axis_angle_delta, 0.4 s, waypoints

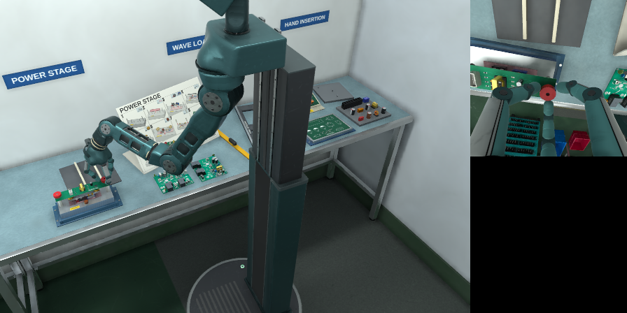R 439 -341 115, -1 0 -100, -96 29 1, 32, tips 0 -25 152, 21 12 152, -21 12 153. Base. Camera 445 930 1145, -31 -72 -62, -91 41 -1

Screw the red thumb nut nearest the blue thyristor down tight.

position: 0.0 0.0 0.9; gripper: 3.4; thumb: 0.0 0.0 0.0; index: 0.0 0.0 0.0; middle: -0.1 0.1 0.0
base: 0.0 0.0 0.0
